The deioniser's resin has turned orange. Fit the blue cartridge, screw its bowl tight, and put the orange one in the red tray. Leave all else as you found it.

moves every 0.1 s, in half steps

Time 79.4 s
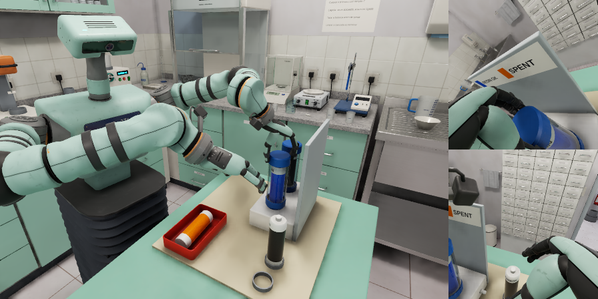C525 R512576373536580548580500439079t512493604i517585605m503585605e406558346 L538581408500600500402500479053t513494605i518429605m503428605e515542479

L497498503501584502500t502467493i499521497m500510498
L497498503500602500500t501469494
L497498503498608501500i500522496m501511498
L500498503498610501500t500473495i500520497m501510498
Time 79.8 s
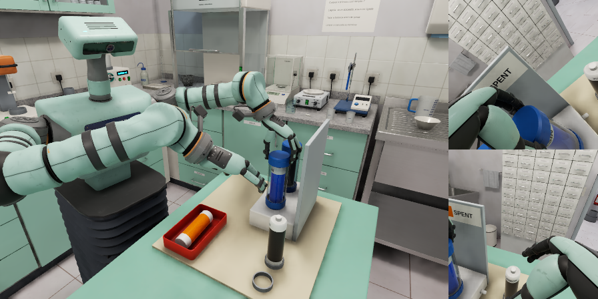C525 R512576373537580548580500439079t512493604i517585605m503585605e407558346 L538581408500600501408499539050t513492605i517429605m503429605e520556492

L500498503500610500500t500477496i500517498m501509499
L498498501499610498500t499480497i499514498m501507499
L498498501498610501500t499483498i499512499m500506499
L500498503498610501500t499485498i499511499m500505499
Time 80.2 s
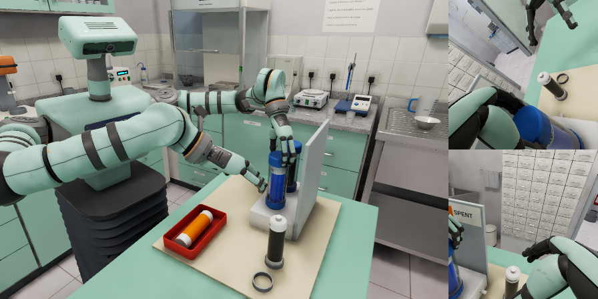C525 R512576373537580548580500439079t512493604i517585605m503585605e407558346 L538581409500600501478499597051t513493605i518429605m504429605e522566497

L500498500498610501500
L500498500500610500500t498483498i499513499
L498498501500608500500
L497498500500590500500t499492500i500506500m500503500
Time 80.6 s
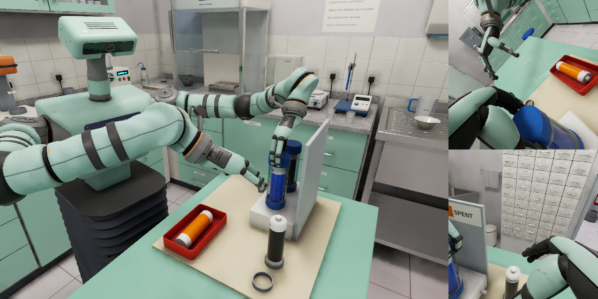C525 R512576373537580548580500439079t512493604i517585605m503585605e407558346 L538581409500600500557500582051t513493605i518429605m503429605e520567483

L497498500500566500500t500501500i501500500m500501500
L498496501500526500500t500501500i500499500m500499500
L498498501500484500500t500502500i500498500m500498500
L497498503500446500500t499502500i499498500m500497500
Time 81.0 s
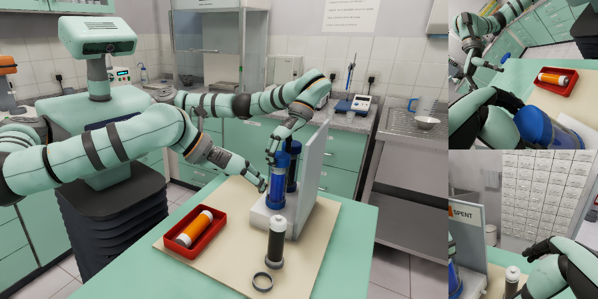C525 R512576373536580548580500439079t512493604i517585605m503585605e407558346 L538581408500600500575500566055t514495605i519427605m503428605e518564477

L497496503500416500500t500503500i500497500m500496500e516532565
L497496503500398500500t499505500i499495500m500495500
L497496503500392500500t499504500
L496498501498392501500t499502500
